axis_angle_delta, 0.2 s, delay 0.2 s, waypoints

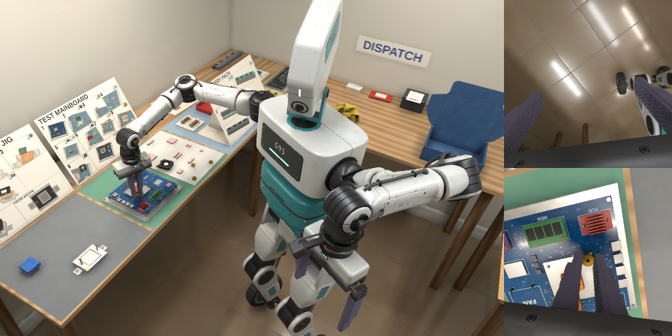R 483 -409 54, 0 0 -100, 99 12 0, 16. L 362 447 415, 0 0 -100, 0 -100 0, 128. Base. Camera 767 748 1146, -44 -63 -64, -84 54 5

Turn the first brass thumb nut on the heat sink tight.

right position: 0.0 0.0 0.1; rotation: 0.00 0.00 -1.00 51.7; gripper: 0.0
left position: 0.0 -0.1 0.0
base: 0.0 0.0 0.0
